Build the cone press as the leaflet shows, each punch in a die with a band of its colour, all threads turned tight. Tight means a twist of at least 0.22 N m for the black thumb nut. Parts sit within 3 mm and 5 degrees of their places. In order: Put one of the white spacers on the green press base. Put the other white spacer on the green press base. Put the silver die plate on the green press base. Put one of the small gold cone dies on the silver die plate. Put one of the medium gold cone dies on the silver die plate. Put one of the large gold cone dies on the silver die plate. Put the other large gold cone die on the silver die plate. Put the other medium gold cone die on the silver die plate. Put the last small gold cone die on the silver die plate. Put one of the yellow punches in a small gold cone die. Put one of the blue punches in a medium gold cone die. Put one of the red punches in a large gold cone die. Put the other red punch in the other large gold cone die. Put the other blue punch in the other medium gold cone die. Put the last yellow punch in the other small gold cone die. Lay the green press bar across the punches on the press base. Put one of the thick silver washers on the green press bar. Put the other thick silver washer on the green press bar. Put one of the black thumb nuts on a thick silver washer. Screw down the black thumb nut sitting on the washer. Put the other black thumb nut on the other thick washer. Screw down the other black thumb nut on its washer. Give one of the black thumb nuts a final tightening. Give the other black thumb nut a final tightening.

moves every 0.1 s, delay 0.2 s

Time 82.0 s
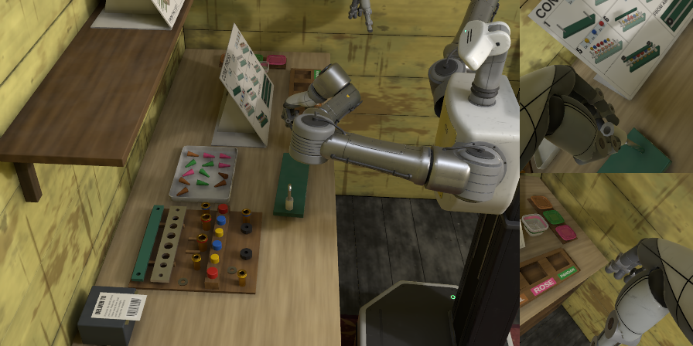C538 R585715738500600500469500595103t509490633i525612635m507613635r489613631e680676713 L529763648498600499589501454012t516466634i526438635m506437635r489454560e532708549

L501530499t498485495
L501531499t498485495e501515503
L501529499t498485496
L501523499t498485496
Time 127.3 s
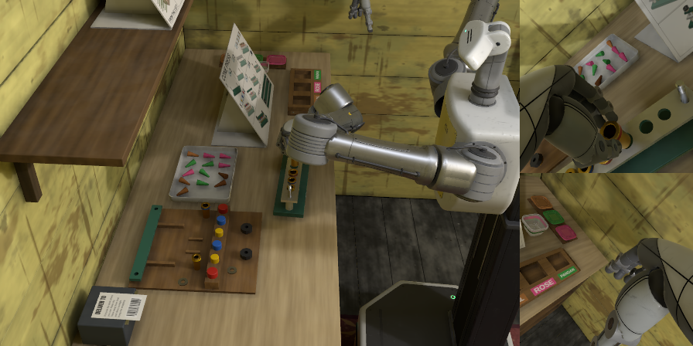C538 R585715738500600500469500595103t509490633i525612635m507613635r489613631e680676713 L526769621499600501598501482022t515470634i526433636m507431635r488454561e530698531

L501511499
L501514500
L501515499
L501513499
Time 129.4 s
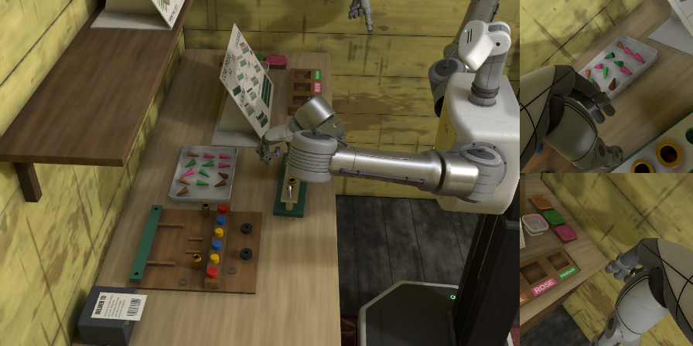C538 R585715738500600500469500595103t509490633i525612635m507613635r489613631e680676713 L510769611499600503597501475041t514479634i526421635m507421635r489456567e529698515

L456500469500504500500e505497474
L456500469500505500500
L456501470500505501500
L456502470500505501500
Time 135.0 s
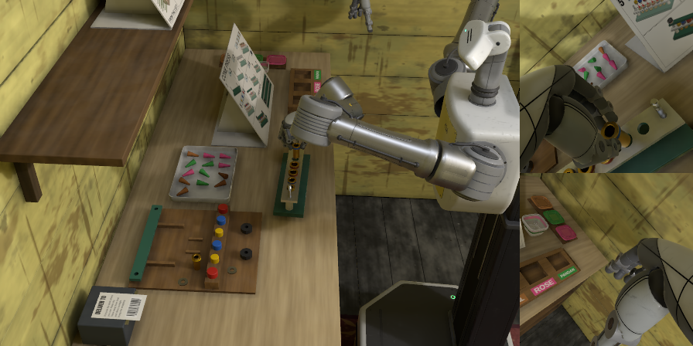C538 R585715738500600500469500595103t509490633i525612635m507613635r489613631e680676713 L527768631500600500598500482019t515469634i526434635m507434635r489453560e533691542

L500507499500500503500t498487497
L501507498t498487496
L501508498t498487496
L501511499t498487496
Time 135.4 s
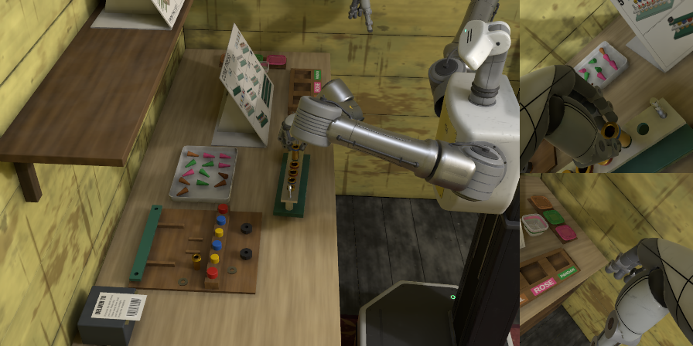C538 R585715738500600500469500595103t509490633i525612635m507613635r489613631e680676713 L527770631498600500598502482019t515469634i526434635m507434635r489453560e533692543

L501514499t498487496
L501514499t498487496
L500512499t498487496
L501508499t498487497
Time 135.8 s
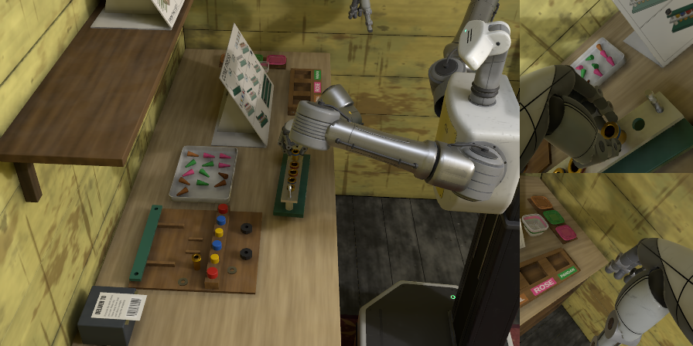C538 R585715738500600500469500595103t509490633i525612635m507613635r489613631e680676713 L527775631498600500598502482019t515469634i526434635m507434635r489453560e532695544

L501503499t498487497
Lt498487497
Lt498487496
Lt498490497i499505498m500505498
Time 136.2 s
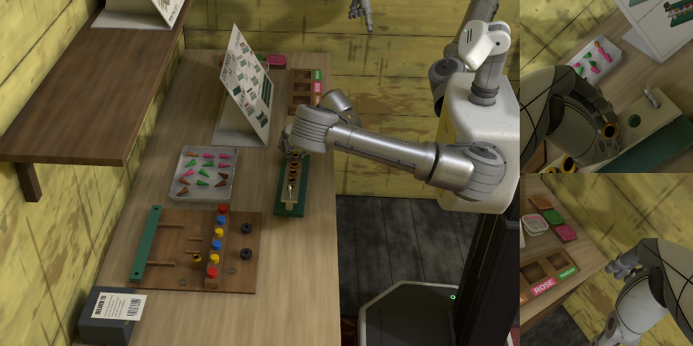C538 R585715738500600500469500595103t509490633i525612635m507613635r489613631e680676713 L527778631498600500598502482019t515469634i526434635m507434635r489453560e532698544

Lt499497499i500502499m500502499
L501501499t500501500i500499500m500499500
hold
L501500499i500499500m500499500
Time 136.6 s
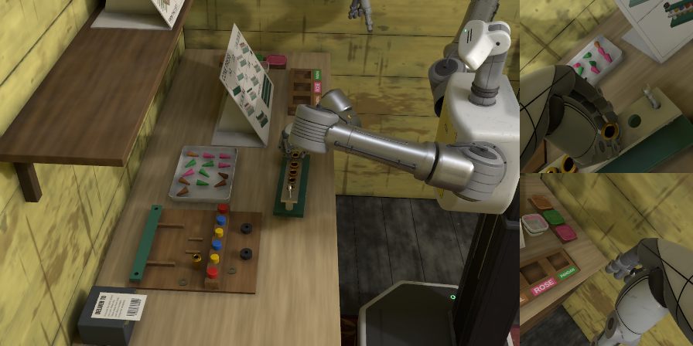C538 R585715738500600500469500595103t509490633i525612635m507613635r489613631e680676713 L527778631498600500598502482020t515470634i526434635m507434635r489453560e532698544

L500491498t500501500i500499500m500499500e502490499
L498483495t500503500i500497500m500497500e502484494
L490480482t499506500i500491500m500491500r500502504e499483479
L480484467500501500500t499506500i500490500m500490500r500501505e496486463
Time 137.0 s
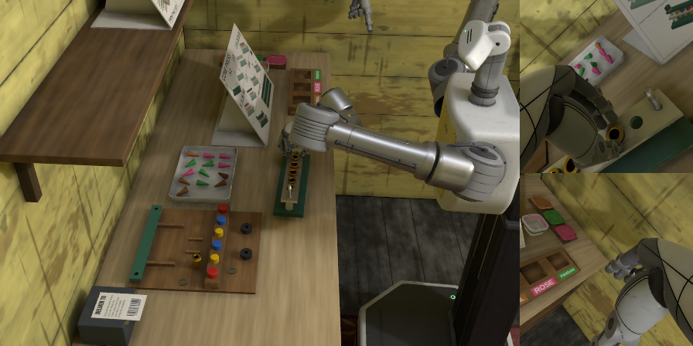C538 R585715738500600500469500595103t509490633i525612635m507613635r489613631e680676713 L526775631498600500598502482023t515471634i526432635m507432635r489453560e532696544

L473490457m500493500r500501506e495490452
L471495454500502499500t500501500r500501506e497494450
L471498455r500501505e499497451
L471500455500501500500r500502504e501500452
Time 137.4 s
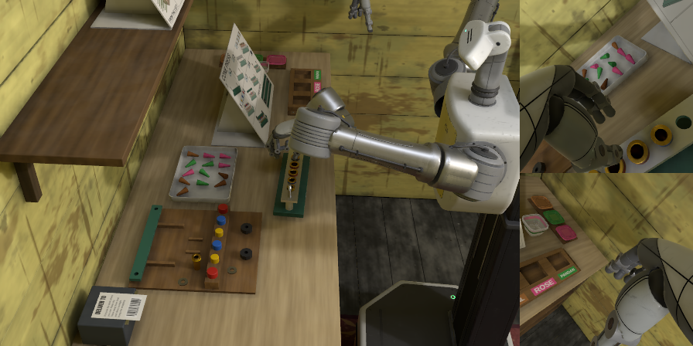C538 R585715738500600500469500595103t509490633i525612635m507613635r489613631e680676713 L518769617498600500598502481039t514477634i526422635m507422635r489455566e531691530

L471501454500501500500r500501503e504499453
L471501454500501500500e507498454
L470501454500501500500e509498456
L470500454500502500500
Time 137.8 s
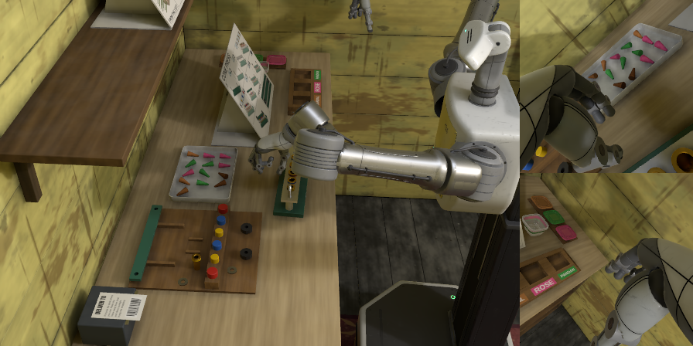C538 R585715738500600500469500595103t509490633i525612635m507613635r489613631e680676713 L505769598498600500598502478039t514477634i526422635m507422635r489457571e532691509

L471500454
L471501454500501500500
L471501454500501500500e513499467
L471501454500501500500e514497470
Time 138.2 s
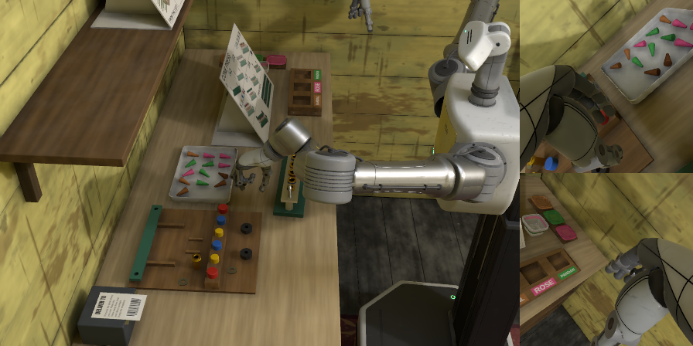C538 R585715738500600500469500595103t509490633i525612635m507613635r489613631e680676713 L492769579499600500597501476039t514477634i526422635m507422635r489456571e536691491

L471500454500501500500e514498473
L471500454500501500500e513499477
L471500455500501500500e512499479
L471501454500501500500e511499482
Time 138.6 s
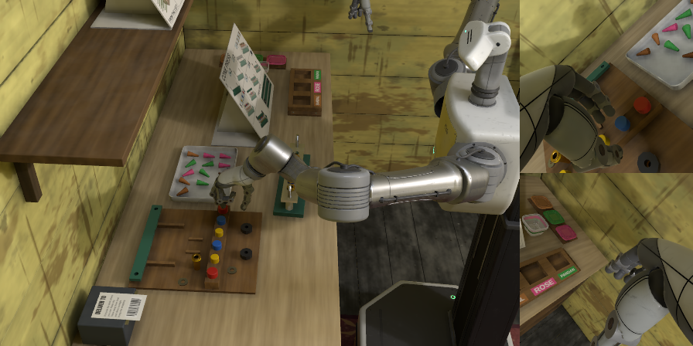C538 R585715738500600500469500595103t509490633i525612635m507613635r489613631e680676713 L478769557499600500597501474039t514477634i526422635m507422635r489456571e544691475

L471502454500501500500e510500485
L471504455500502500500e507502489
L472508457e505502492
L475512462500501501500
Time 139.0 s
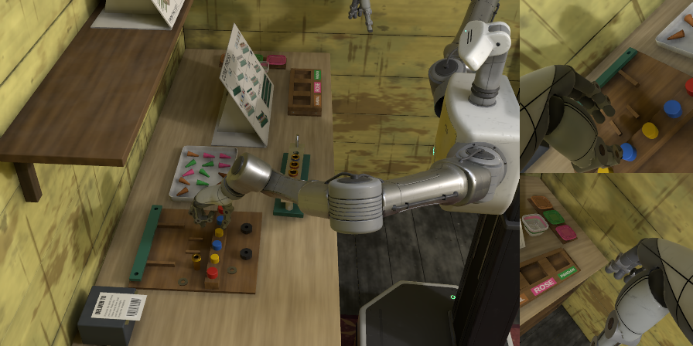C538 R585715738500600500469500595103t509490633i525612635m507613635r489613631e680676713 L466770538500600500596500472039t514477634i526422635m507422635r489456571e548692468

L484515473
L492516485
L498511494500500500500
hold
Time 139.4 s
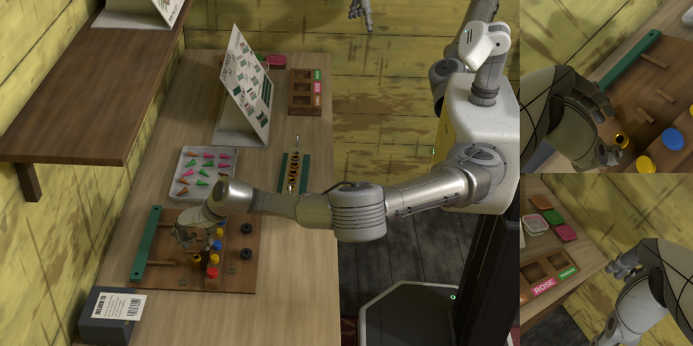C538 R585715738500600500469500595103t509490633i525612635m507613635r489613631e681676713 L458775526500600500596500471039t514477634i526422635m507422635r489456571e548695466

hold
hold
L501507500t500499500i500501500m500502500
L501514500t501496500i500504500m500505500
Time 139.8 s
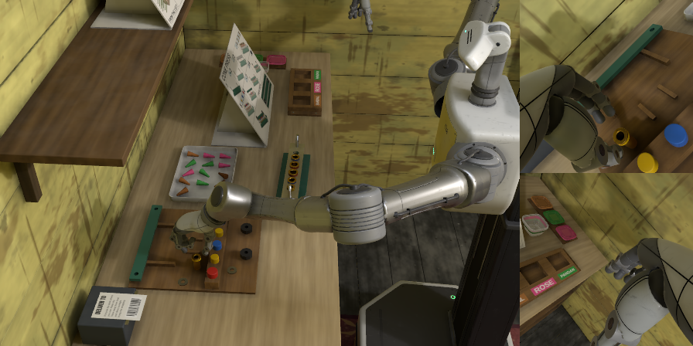C538 R585715738500600500469500595103t509490633i525612635m507613635r489613631e681676713 L458776526500600500596500471039t514477634i526422635m507422635r489456571e548695466

L501516500m500505500
L501514500t501496500i500504500m500505500
L501511500t500497500i500504500m500505500
L501508500t500497500i500504500m500505500
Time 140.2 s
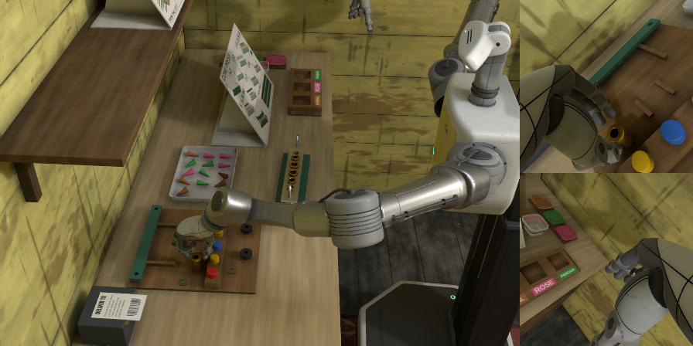C538 R585715738500600500469500595103t509490633i525612635m507613635r489613631e680676713 L458782526500600500596500471030t515473634i526426635m507427635r489456571e547699466

Lt500497500i500504500m500505500
Lt500497500i500504500m500505500
Lt500497500i500504500m500505500
Lt501497500i500504500m500503499
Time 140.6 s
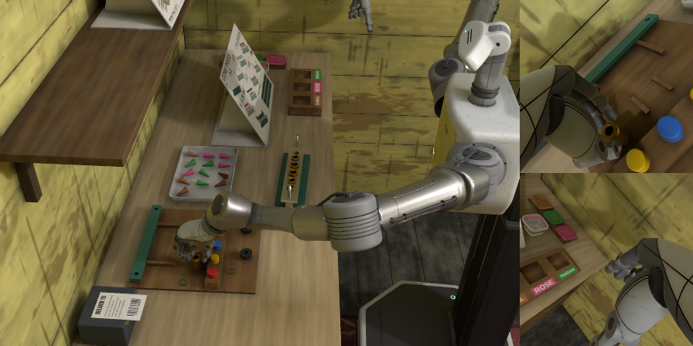C538 R585715738500600500469500595103t509490633i525612635m507613635r489613631e681676713 L458784526500600500596500471023t515470634i526430635m507433635r489456571e547700466

Lt500501500i500504500m500500499
Li500504500
L501500499i500502500
L501498499t501493499i499501499m500503499r500500499
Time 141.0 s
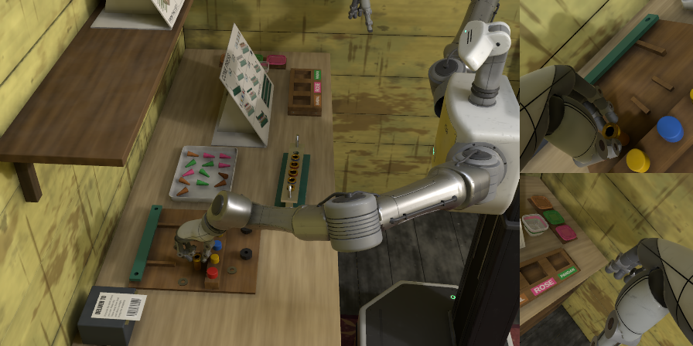C538 R585715738500600500469500595103t509490633i525612635m507613635r489613631e681676713 L458784526500600500596500471020t515470634i526435635m507434635r489456571e547700466

L501490499t501488498i499503499m500505499r500500497
L501480499t501492499i499502499m500503499e503484501
L502466500t500493499i499503499m500504499r500500497e505475502
L503455502t500493498i499505498m499505498r500500497e507471502
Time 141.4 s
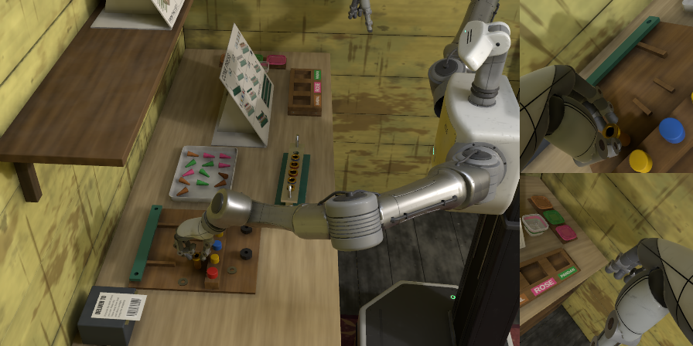C538 R585715738500600500469500595103t509490633i525612635m507613635r489613631e681676713 L458781526500600500596500471017t516468634i526435635m507434635r489456570e547699466

L507451509t500491497m499506497r500500497e507472503
L513455519500499500500t500489497r500500497e506475504
L520466529t501487496i499505498m500506497r500499497e502479508
L525477537500498500500t500487496m500506498r500499497
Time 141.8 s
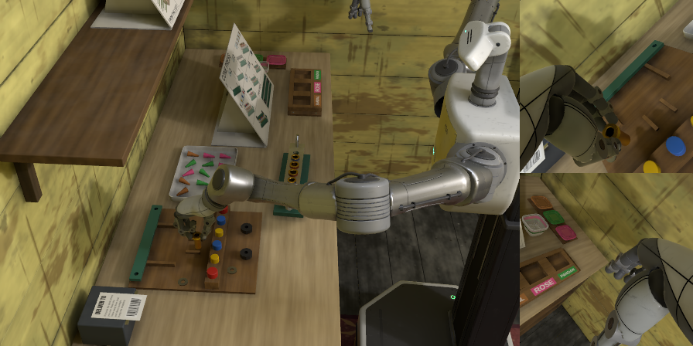C538 R585715738500600500469500595103t509490633i525612635m507613635r489613631e681676713 L461760530500600500596500471016t515468634i525436635m506436634r489456566e551686466

L528487542t500486496i499506498r500499497
L528494544500499499500t500487497r500499497
L529498545500499499500t500487496m500507497e490492521
L530500545500499500500t500487497r500499499e489492524
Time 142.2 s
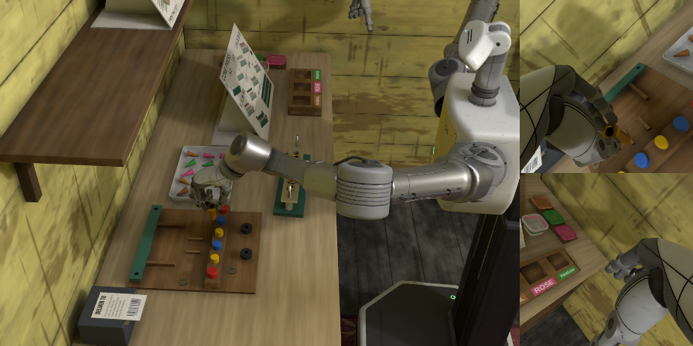C538 R585715738500600500469500595103t509490633i525612635m507613635r489613631e680676713 L471753547500600500596500473016t516467634i525436635m507435635r489455562e549682471

L530500544500499500500t500487496r500499499e489494524
L530501544t500487496e488495527
L530501544500499500500t500487496e488494531
L529500544500499500500t499487496e488494533
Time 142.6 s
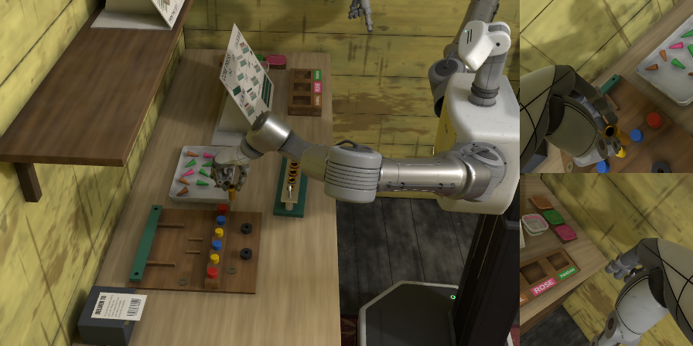C538 R585715738500600500469500595103t509490633i525612635m507613635r489613631e680676713 L482753565500600500597500475016t516468634i526436635m507435635r489454560e546680478

L529500544t499487496e489494535
L530501544501499499500t499487497e490494538
L529501543t499487497
L529500544500499500500t499487497
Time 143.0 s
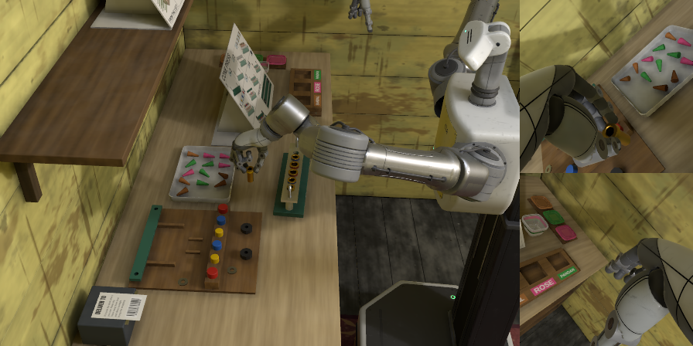C538 R585715738500600500469500595103t509490633i525612635m507613635r489613631e680676713 L495753586500600500597500477016t516468634i526436635m507435635r489454560e540677496

L530500544500499500500t499487496i499505499
L530500544t499487496e497494547
L530500544500499500500t499487496e499494548
L529500544t499488496i499506498e501495548
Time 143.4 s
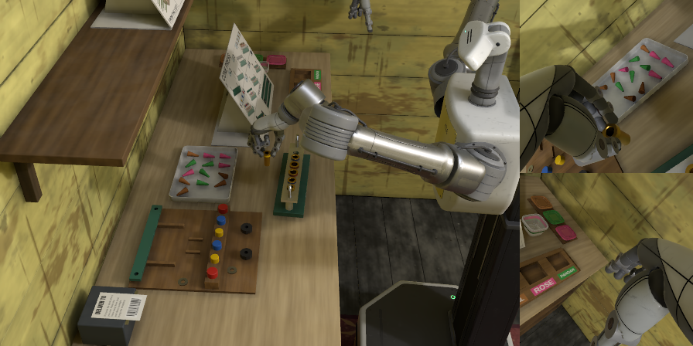C538 R585715738500600500469500595103t509490633i525612635m507613635r489613631e680676713 L506753603500600500598500478016t516468634i526436635m507435635r489454560e537676509

L529501544501499500500t499488496e503498548
L529502544501499500500t498488496e506499549
L530504543t498487497e508501550
L528509541500499500500t498487497e508506548
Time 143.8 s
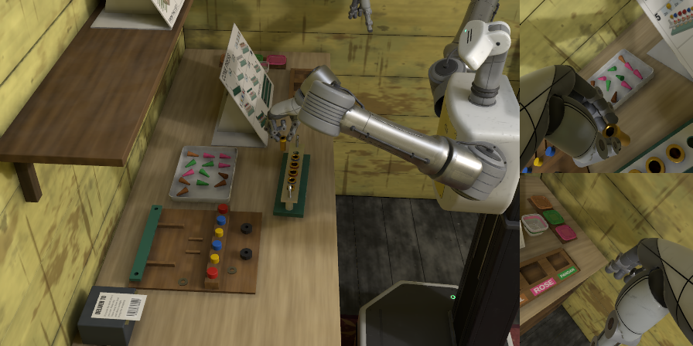C538 R585715738500600500469500595103t509490633i525612635m507613635r489613631e680676713 L519754625500600500598500480016t516468634i526436635m507435635r489454560e537674535

L521521530t498487497e505513539
L512532517501499500500t498487496e501519528
L505532506t498487496
L502523500t498487496
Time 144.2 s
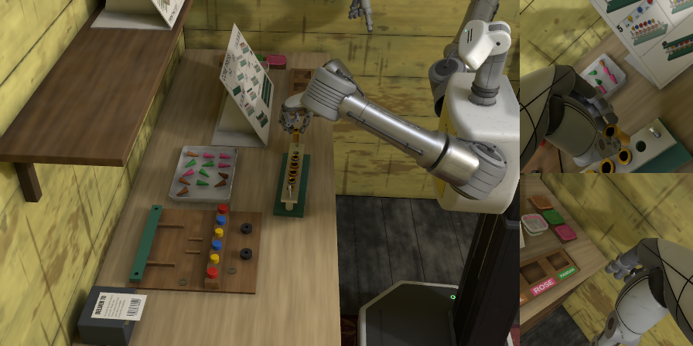C538 R585715739500600500469500595103t509490633i525612635m507613635r489613631e680676713 L527760638500600499598500481016t516468634i526436635m507435635r489454560e539677548

L501513498t498487496
Lt498487496
Lt498487496
Lt498487496
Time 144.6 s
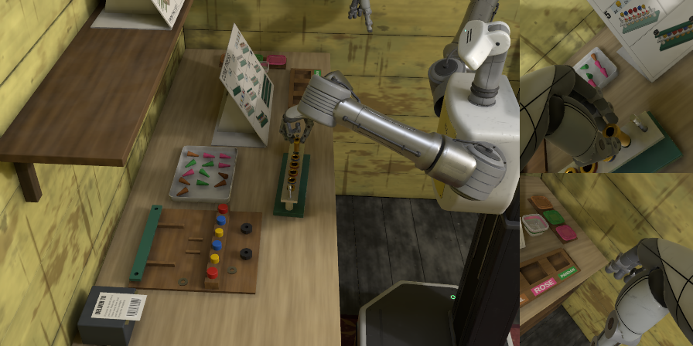C538 R585715738500600500469500595103t509490633i525612635m507613635r489613631e680676713 L528768639500600500598500481016t516468634i526436635m507435635r489454560e538684552

L501500498t498487497
L501502498499500502500t498487497m499508497
L500505498498500503500t497487497
L500507499t497487496i499505499
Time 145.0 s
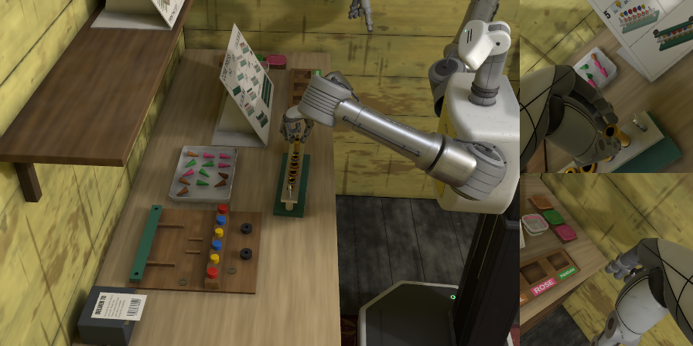C538 R585715738500600500469500595103t509490633i525612635m507613635r489613631e680676713 L528769639499600500598501481016t516468634i526436635m507435635r489454560e538684553

L501508499t497487496m500507497
L501512499t497487496
L501515498t497487496i499505498
L501515499t497487496
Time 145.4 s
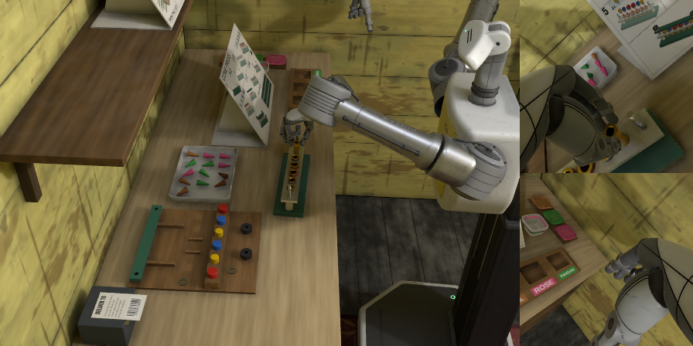C538 R585715738500600500469500595103t509490633i525612635m507613635r489613631e680676713 L528771639498600498598502481016t516468634i526436635m506436635r489454560e538685554

L501513499t497487496
L501508499t497487496
Lt497487496
Lt497487496
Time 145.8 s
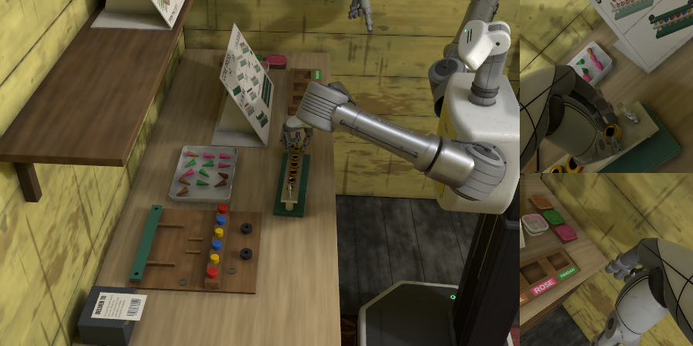C538 R585715738500600500469500595103t509490633i525612635m507613635r489613631e680676713 L528778639498600498598502481016t516468634i526436635m506436635r489454560e537690555

Lt496487496
Lt497490497i500503499m500505498
Lt499497499i500501499m500502499
L501501499t500501500i500499500m500499500
hold
L501500498i500499500m500499500
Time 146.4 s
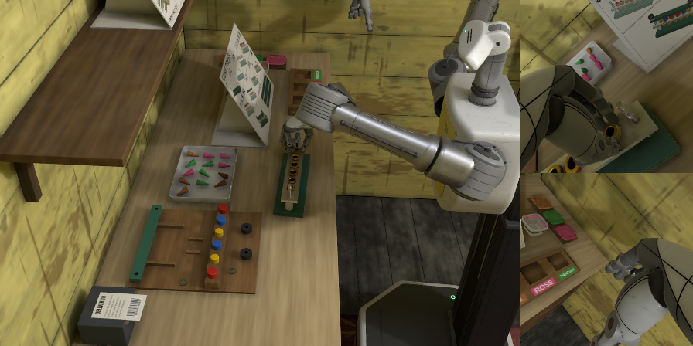C538 R585715738500600500469500595103t509490633i525612635m507613635r489613631e680676713 L528778639498600498598502481017t515469634i526436635m507435635r489454560e537690555

L500491497t500501500i500499500m500499500
L498483494t500503500i500497500m500497500e503484495
L489481481500499500500t499506500i500491500m500491500r500502504
L479485466500498500500t499507500i500490500m500490500r500503507
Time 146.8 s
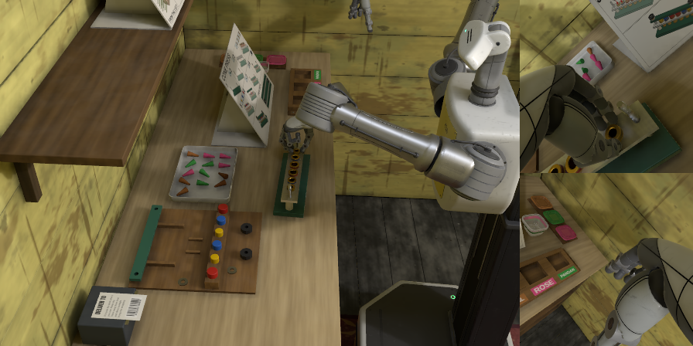C538 R585715738500600500469500595103t509490633i525612635m507613635r489613631e680676713 L528776639498600498598502481019t515469634i526434635m507434635r489454560e537689555

L472491456500497500500t499504500i500492500m500492500r500502508
L470496453t500501500r500501506e492494456
L470499453500498499500r500500504e495493456
L471500454500498499500r500500503
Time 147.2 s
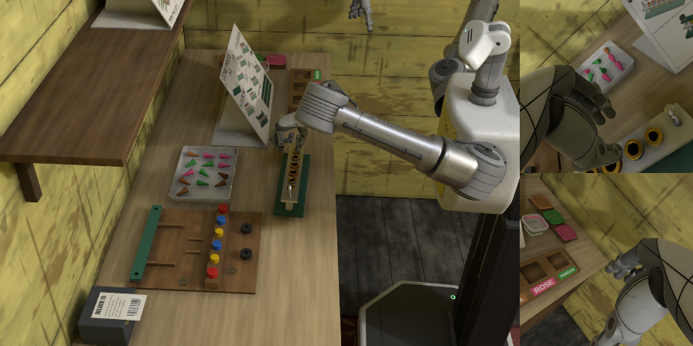C538 R585715738500600500469500595103t509490633i525612635m507613635r489613631e680676713 L518770624498600498599502484036t514476634i526424635m507424635r489457567e534683537

L471500454500497500500
L471500453500498500500
L471500453500498500500e502499458
L470501453500498500500e504499460
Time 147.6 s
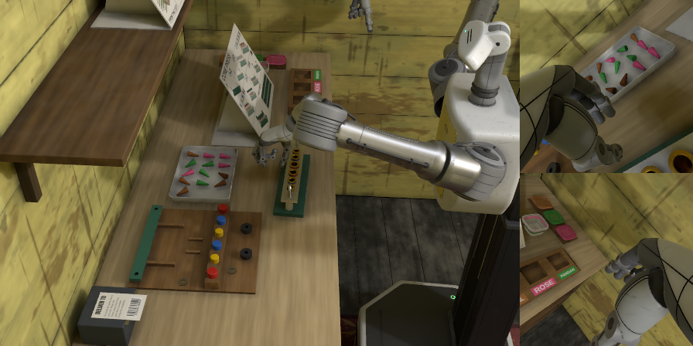C538 R585715738500600500469500595103t509490633i525612635m507613635r489613631e680676713 L506769605498600499599501487036t514476634i526423635m507423635r489457571e533683517

L471501454500498500500e506499461
L471501454501498500500e507501463
L471500453501498500500e508502465
L471501453500498500500e509502467
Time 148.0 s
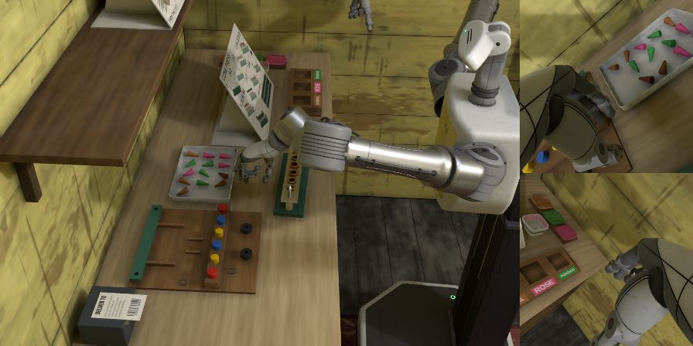C538 R585715738500600500469500595103t509490633i525612635m507613635r489613631e680676713 L493769585499600499599501490036t514476634i526423635m507423635r489457571e536683500

L470502453500497500500e509503470
L471504454500497500500e508505474
L473509457500498500500e507507477
L476514461501498500500e505509482
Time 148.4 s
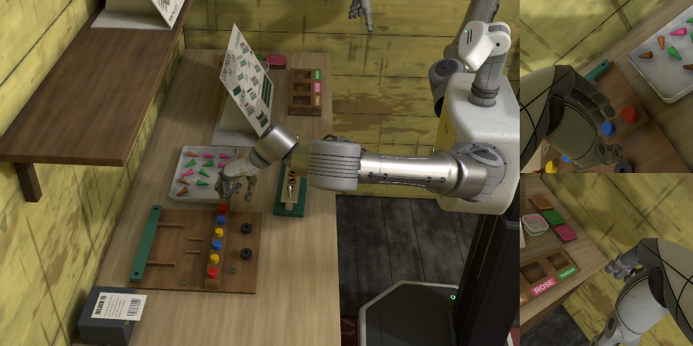C538 R585715738500600500469500595103t509490633i525612635m507613635r489613631e680676713 L480770566499600500600500493036t514476634i526423635m507423635r489457571e540685487

L483516473501498500500
L492517486
L498512494
hold
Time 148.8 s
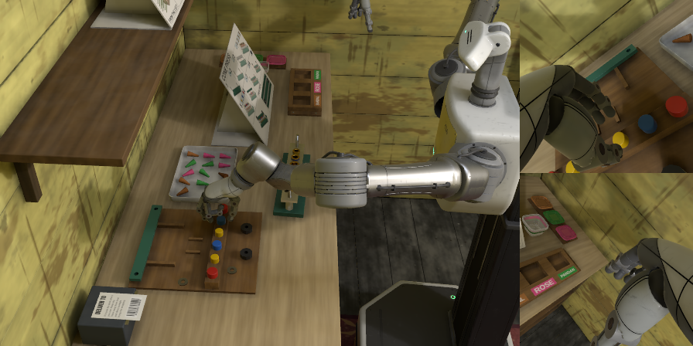C538 R585715738500600500469500595103t509490633i525612635m507613635r489613631e680676713 L472775553500600500600500495036t514476634i526423635m507423635r489457571e541688481

hold
hold
L501507500t501497500i500502500m500503500
L501513500t501495500i500504500m500505500
